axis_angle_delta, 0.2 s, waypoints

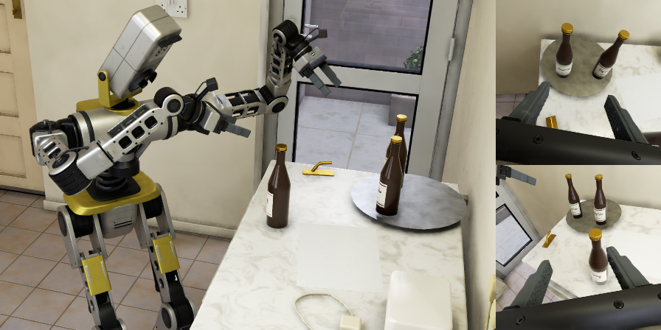R 398 173 1197, 10 89 -45, 99 -11 1, 76. L 298 552 1210, 65 39 -66, 51 -86 0, 76. Camera 1824 -700 1922, -75 48 -45, 52 85 3

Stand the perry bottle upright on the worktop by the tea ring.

right position: -3.0 -3.5 0.7; rotation: -0.04 0.05 -1.00 5.3
left position: 0.0 0.0 0.0; rotation: 0.43 0.14 0.89 0.1
